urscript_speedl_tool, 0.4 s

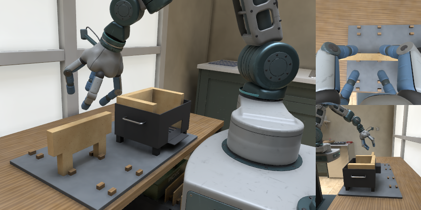R -185 185 696, -43 87 22, 89 37 26, 71, tips 0 -44 157, 45 0 158, 0 45 157, -45 0 157. Camera 1156, 2 28 96, 100 -6 0

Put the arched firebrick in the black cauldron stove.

speedl(in_tool([-0.015, 0.007, 0.113, -0.78, -0.65, 0.00]), a=5)
rq_move(193)
set_thumb([0.000, 0.035, -0.010])
set_index([-0.056, 0.000, -0.018])
set_middle([0.000, -0.055, -0.018])
set_ring([0.055, 0.000, -0.018])
